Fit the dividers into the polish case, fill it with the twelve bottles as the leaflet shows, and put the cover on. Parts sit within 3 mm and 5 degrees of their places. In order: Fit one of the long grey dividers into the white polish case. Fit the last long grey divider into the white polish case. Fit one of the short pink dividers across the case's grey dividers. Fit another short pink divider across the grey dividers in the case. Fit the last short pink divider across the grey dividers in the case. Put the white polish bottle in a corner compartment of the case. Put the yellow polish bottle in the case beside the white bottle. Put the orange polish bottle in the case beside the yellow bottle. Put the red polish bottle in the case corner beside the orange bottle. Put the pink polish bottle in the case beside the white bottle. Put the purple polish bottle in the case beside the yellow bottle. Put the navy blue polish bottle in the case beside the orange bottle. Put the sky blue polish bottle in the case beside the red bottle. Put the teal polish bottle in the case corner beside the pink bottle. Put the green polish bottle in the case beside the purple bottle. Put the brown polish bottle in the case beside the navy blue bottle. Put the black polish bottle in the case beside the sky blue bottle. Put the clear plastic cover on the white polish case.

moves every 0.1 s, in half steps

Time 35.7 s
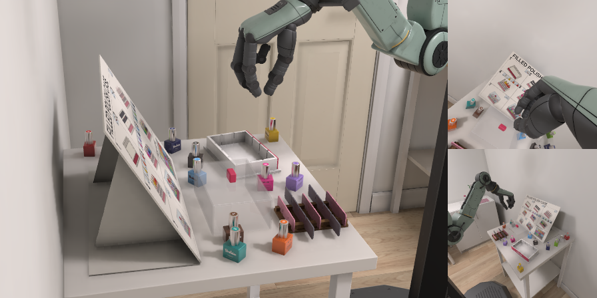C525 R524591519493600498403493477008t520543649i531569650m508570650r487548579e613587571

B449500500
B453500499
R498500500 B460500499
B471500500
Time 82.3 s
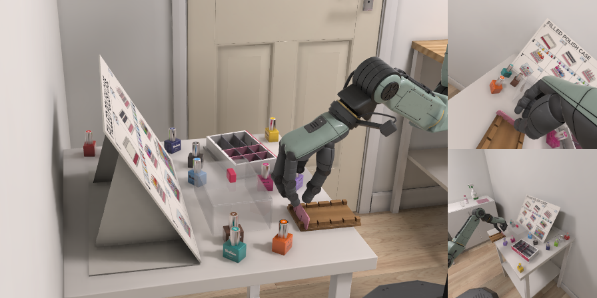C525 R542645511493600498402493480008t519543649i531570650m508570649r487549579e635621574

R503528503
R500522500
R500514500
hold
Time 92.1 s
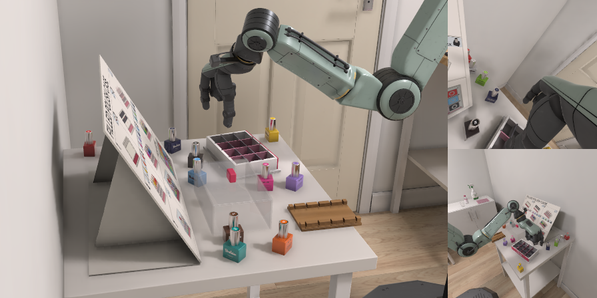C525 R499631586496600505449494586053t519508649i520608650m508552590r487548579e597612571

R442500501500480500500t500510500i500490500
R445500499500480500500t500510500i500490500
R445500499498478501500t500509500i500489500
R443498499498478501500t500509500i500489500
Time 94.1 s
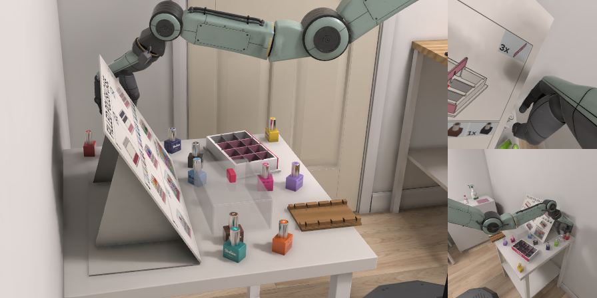C525 R442634586500600500405500531013t520533648i521579650m508553590r487548580e558581579

R494516501
R498506501500498500500
hold
hold
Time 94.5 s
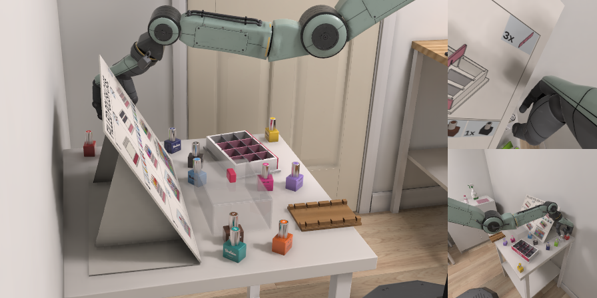C525 R441636586500600500404500529013t520533648i521579650m508553590r487548580e557580580

R500500498
hold
hold
hold
R499484504500496500500
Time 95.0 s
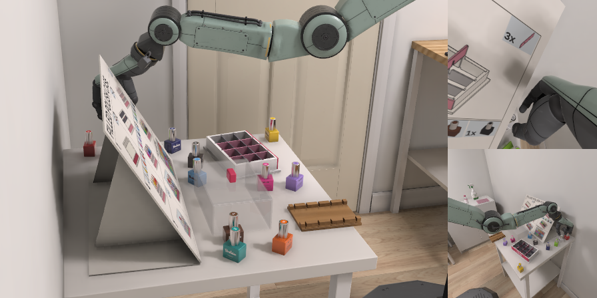C525 R441636586500600500404500528013t520533648i521579650m508553590r487548580e557580580

R500466508500492500500
R502458525500490500500
R505460540500488500500
R505470555498486500500
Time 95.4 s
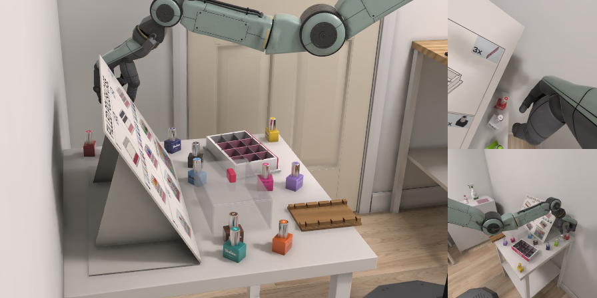C525 R442627592500600500402500520014t520533648i521579650m508553590r487548580e558580583

R506482561498486500500
R505492557500488500500
R504498544500492500500
R503500523500496500500
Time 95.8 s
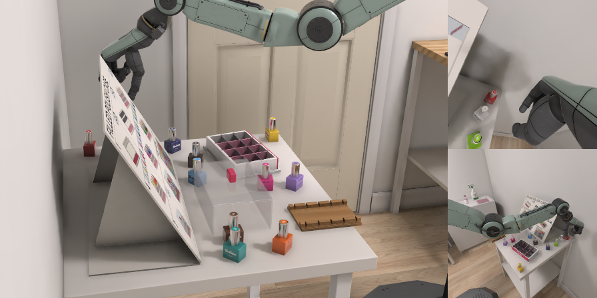C525 R443626604500600500401500512014t520533648i521579650m508553590r487548580e558579591

hold
R500500500
hold
R500500500 B501500500
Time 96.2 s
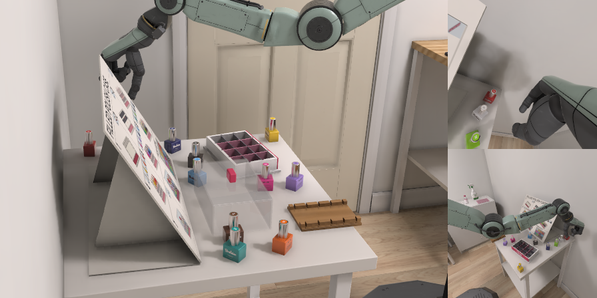C525 R443626604500600500401500512014t520533648i521579650m508553590r487548580e558579591

B509500500
B521500500
B530500500
B529500500
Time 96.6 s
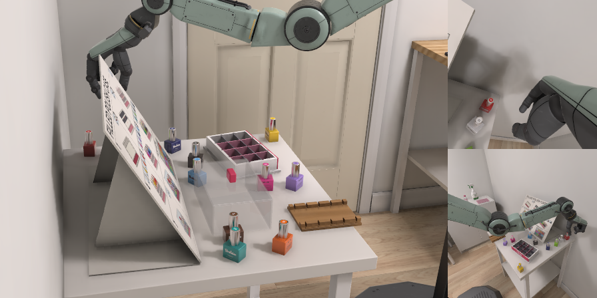C525 R435625602499600500401499512014t520533648i521579650m508553590r487548580e550579590

B519500500
hold
hold
hold
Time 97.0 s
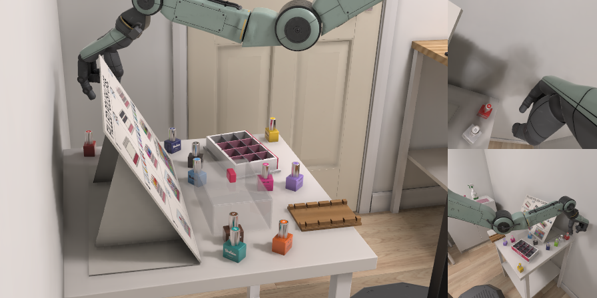C525 R431625601500600500401500512014t520533648i521579650m508553590r487548580e545579588

hold
hold
hold
hold
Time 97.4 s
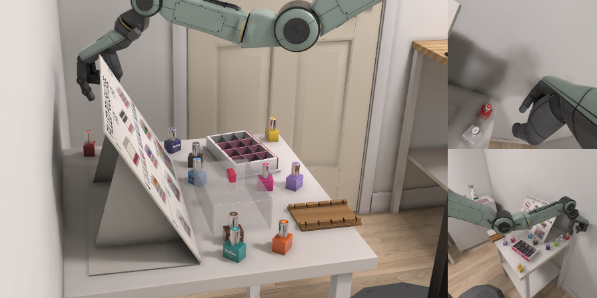C525 R430626601500600500401500512014t520533648i521579650m508553590r487548580e545579588

hold
hold
hold
R498524500
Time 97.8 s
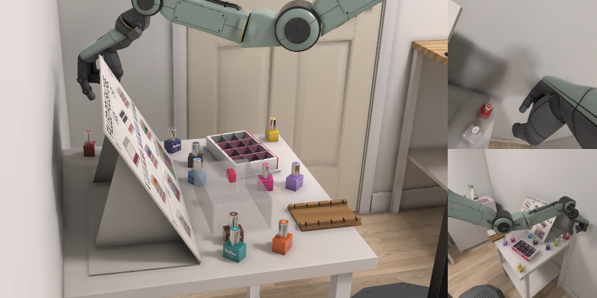C525 R430626601500600500401500512014t520533648i521579650m508553590r487548580e545579589

R500544500
R502548500
R500540500
R500526500
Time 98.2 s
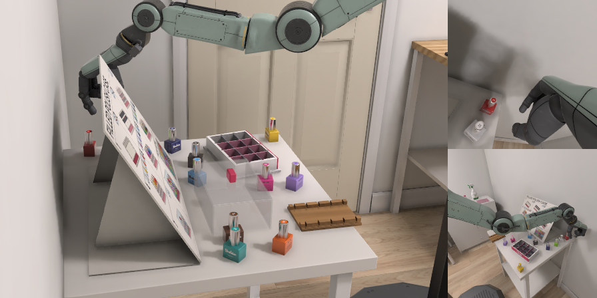C525 R430636601500600500401500512014t520533648i521579650m508553590r487548580e546580588

hold
hold
hold
hold
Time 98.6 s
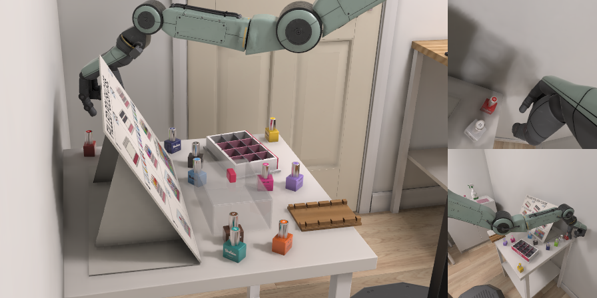C525 R430637601500600500401500512014t520533648i521579650m508553590r487548580e546580588

R506488491
R515478479
R526482461
R532492450
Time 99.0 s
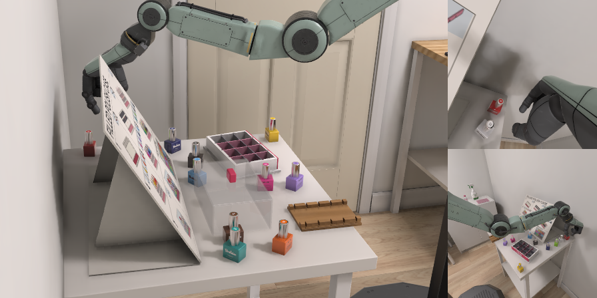C525 R434633595499600500401499512014t520533648i521579650m508553590r487548580e549585586

R532500450
R530506454
R520514470
R510520484
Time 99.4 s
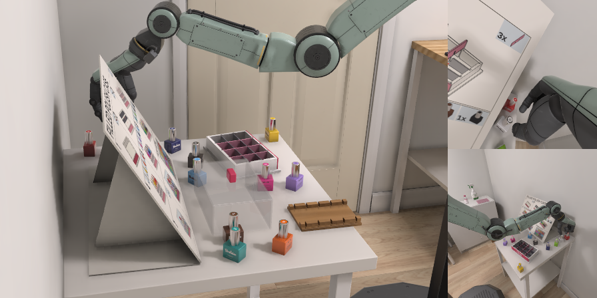C525 R440635587499600500401499512014t520533648i521579650m508553590r487548580e555592581

R504514493
hold
R500500500
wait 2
R499518494t500502500i500499500
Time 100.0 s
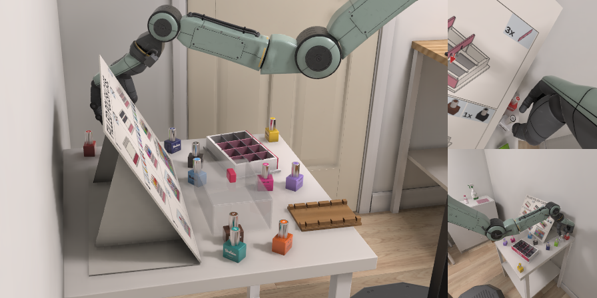C525 R440636586500600500401500512014t520533648i521579650m508553590r487548580e556592581

R499534487t500504501i500497501
R499532487
R499520494t500504500i500496500
Rt500506500i501493500
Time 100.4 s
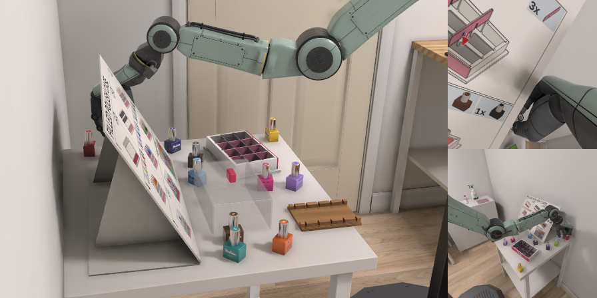C525 R440643584500600500401500512008t520537649i521576650m508552590r487548580e556593580

hold
Rt500505500i500497500
R500500500t500504498i500496498m500500499
Rt501507497i501492497m500500496r500500497
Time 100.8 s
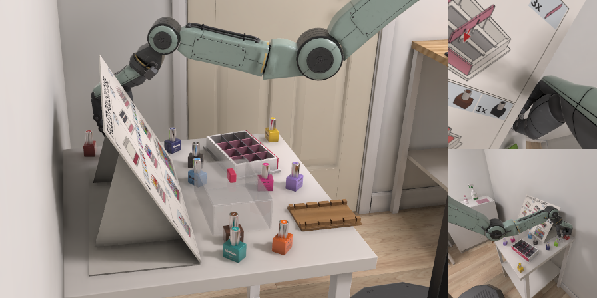C525 R440643584500600500401500512004t520540649i521573651m508553590r487548580e556593580

R500496500t501509497i502490497r500500496
R500474500m500500496
R500450500m500500496r500500496
R500426500m500500496
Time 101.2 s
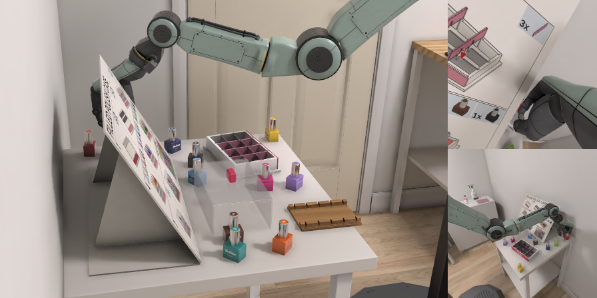C525 R440637584500600500401500512003t520540649i522572650m508553584r487548575e556593580

R500410500500498500500m500500496r500500497
R506402499500494500500m500500496r500501497
R517404496498490501500
R540420489497486503500m500500497r500501497
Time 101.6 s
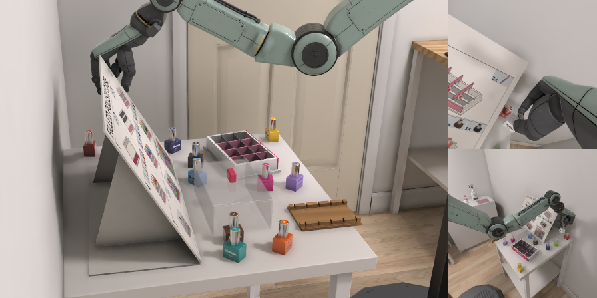C525 R442617583498600499400498508003t520540649i522572650m508553579r487549571e554590580

R563440484497484505500m500500497r500501497
R583460479497482505500
R594472475495480505500m500501498r500502498
R599484474495480505500
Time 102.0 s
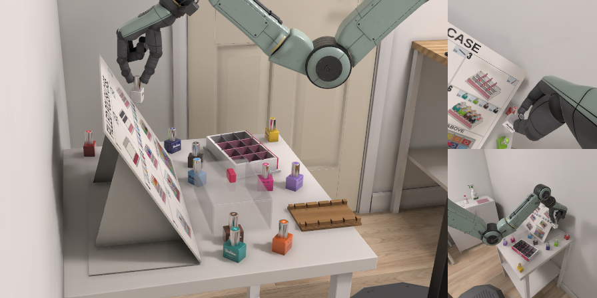C525 R458606578493600496400492495003t520540649i522572650m508553576r486551568e564599581

R601494475495480505500
R601500473493478503500
R601504473493478503500
R601510475493480504500
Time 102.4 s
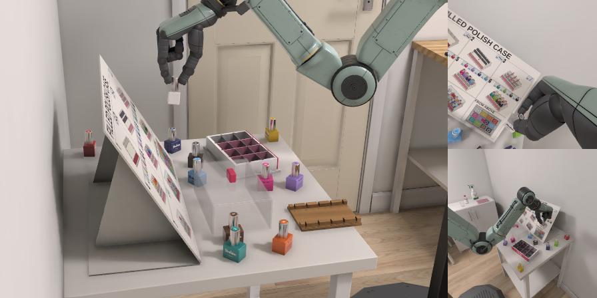C525 R480605572489599491403487480003t520540649i522572650m508554576r486552567e579610581

R601514475493480504500
R599520474493480503500
R597530474493480503500
R588546476491480502500
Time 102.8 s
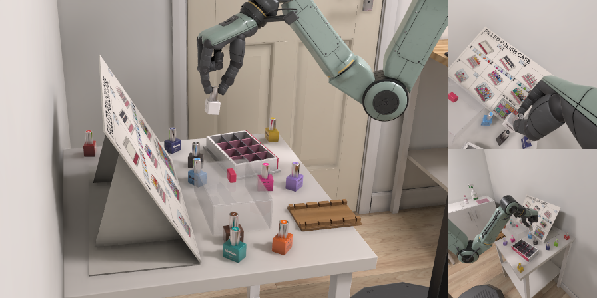C525 R502609566486598485408481466003t520540649i522572650m508554576r486552567e599618580

R577560479491478502500
R555570486493482503500
R530574493494486501500
R513566497496490499500
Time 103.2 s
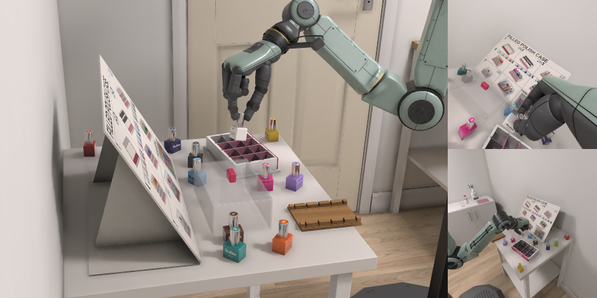C525 R514624563486597478414477455003t520540649i522572650m508554576r486552567e617621578

R504552499
R500532500
hold
hold
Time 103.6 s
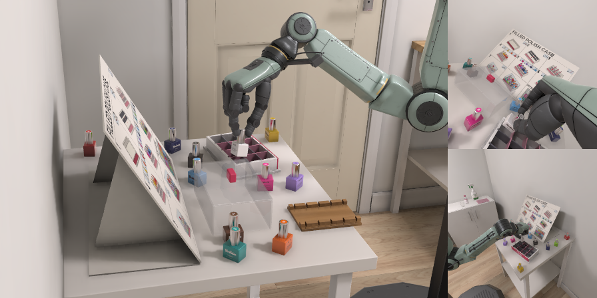C525 R515631563487597477414477454003t520540649i522572650m508554576r486552567e621621577

hold
hold
R502506500498500501500
R504510501497502503500
R503512503t502509497
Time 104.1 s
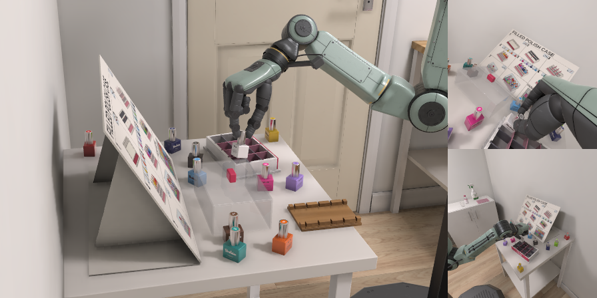C525 R515633563486596476414476454003t520540649i522572650m508554576r486552567e623622576

R501510504
R501508504502500499500
R500504502507500496500
R496504493517500490500
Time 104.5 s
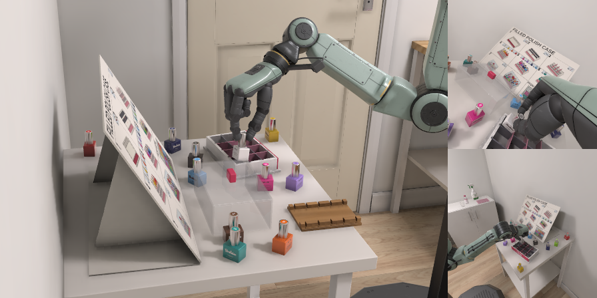C525 R515634564487597479414478454003t520541648i522572650m508554576r486552567e623622576

R492504484524500485500
R488508481524500485500
R490514483522500487500
R495518488514500493500
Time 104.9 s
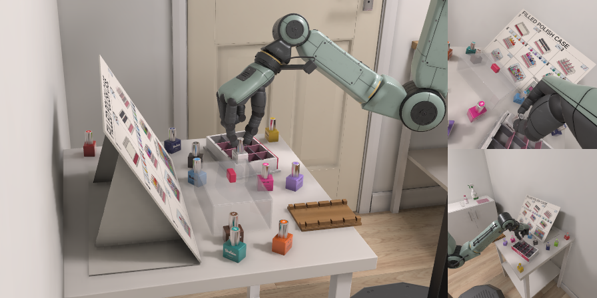C525 R514637561498600496412496452003t520541648i522572650m508554576r486552567e615621576

R499518496
R500518498
R500516500
hold
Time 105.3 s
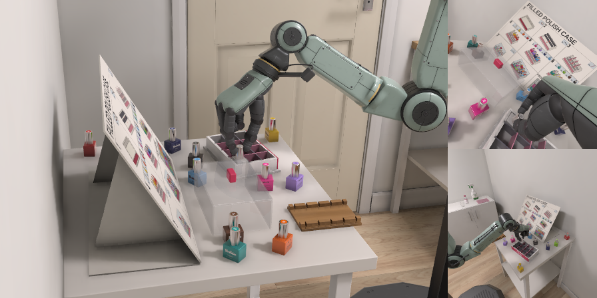C525 R514641560498600498412498452003t520541648i522572650m508554576r486552567e616621576

hold
hold
Rt501506499i500493498
Rt500502499i500498499
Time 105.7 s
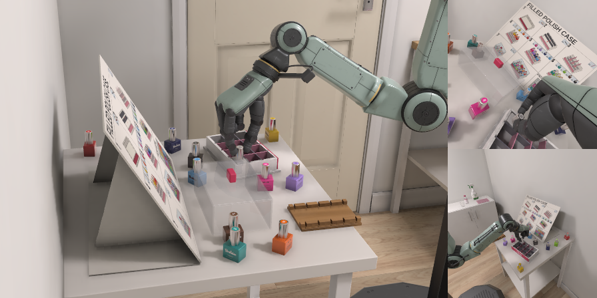C525 R513641560498600498412497452004t520540648i521572650m508554576r486552567e616621576

Rt500500499i500501500
Rt500500499
Rt500499500i500501500
Ri500501500
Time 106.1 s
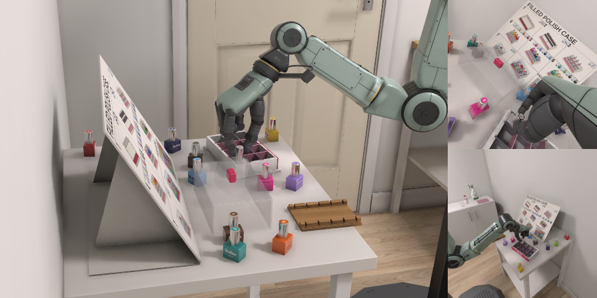C525 R513641560498600498412497452006t520538648i521574650m508554576r486552567e616621576

Rt500497501i500503500
Rt500495501i499505500m500499503r500499503
Rm500500505r500499506
Rm500499509r500499506
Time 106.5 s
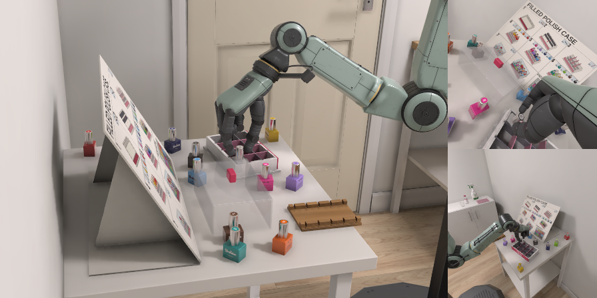C525 R513641560498600498412497452012t520534649i521578650m508553579r487551570e616621576

Rr500499507
Rm500501505r500499506
R500498500m500500503r500498505
R501480502m500500503
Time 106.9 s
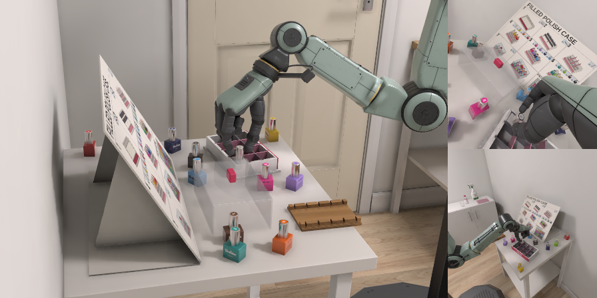C525 R514641560498600498412498452014t520533649i521579650m508553587r487549579e616621576

R505462512500504500500
R515462539500508498500m500500502
R527472568500510498500
R535486586500512498500
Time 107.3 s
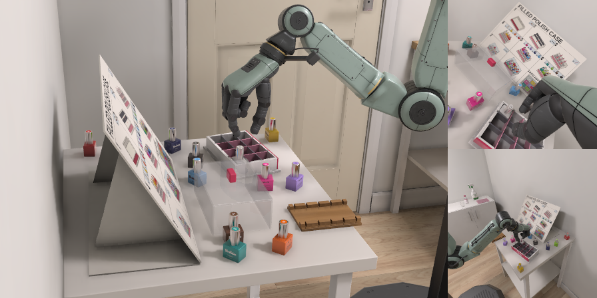C525 R518633571498600498410498457013t520533649i521579650m508553589r487548579e616621577

R537496593502514499500
R539500594502514499500
R539502594502514499500
R537502593500514498500
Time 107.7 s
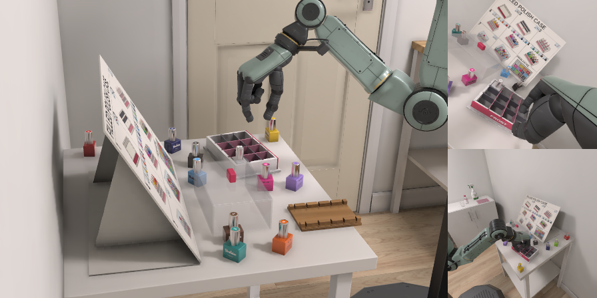C525 R526633592498600499406498467013t520533649i521579650m508553589r487548579e621621578

R536502591501514496500
R534502582503512497500
R527506568502510499500
R520516546502508499500
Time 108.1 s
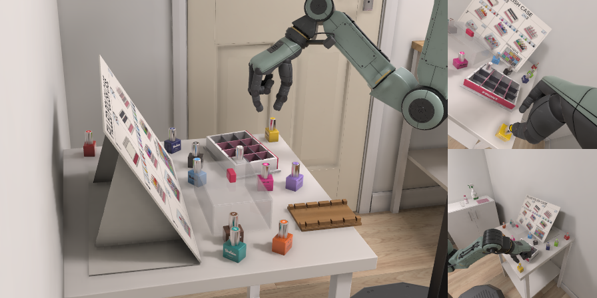C525 R533634608499600499403499476013t520533649i521579650m508553589r487548579e622621579

R512522526
R505516512502502499500
hold
hold
hold
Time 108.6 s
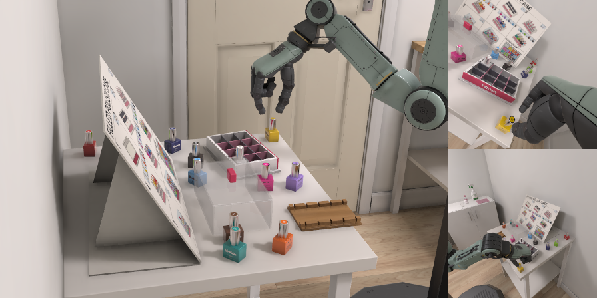C525 R534637611500600500403500477013t520533649i521579650m508553589r487548579e623622578

hold
R506518493t499504500i500495500
R509534488t499506500i500494500
R509530490t500506500i501494500
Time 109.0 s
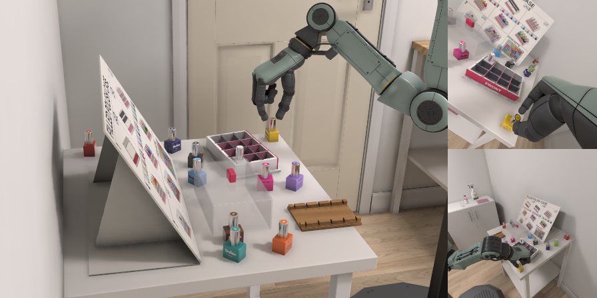C525 R536641609500600500403500477007t519538649i521574651m508553589r487548579e626622576

R503520495t500506500i501493500
Rt500505500i500496500
R500504500t500503499i500496499
Rt501507497i501493497m500500498r500501498
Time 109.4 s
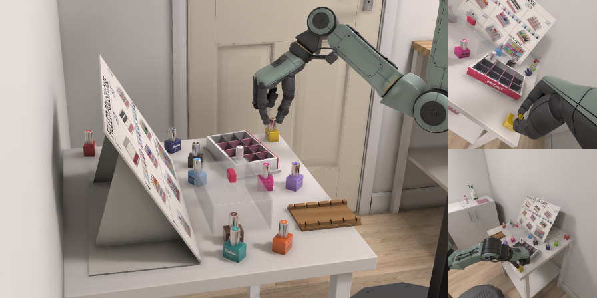C525 R536643609500600500403500477004t519540650i521572651m508553589r487548579e627622575

Rt501509496i502490496m500500496r500500496
Rt501509497
R500496500t501510498m500500496r500500497
R499478498500500498500i501491498m500500496r500500497
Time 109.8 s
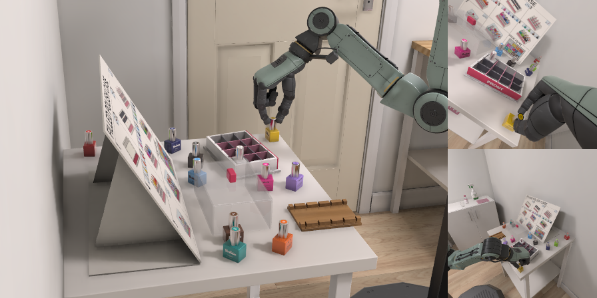C525 R536642609500600500403500477003t519540649i522571650m508553584r487549575e627622575

R494458490503498497500m500500496r500500497
R482446473507496496500m500500496r500501497
R468442453510496494500m500500496r500501497
R456454436508494494500
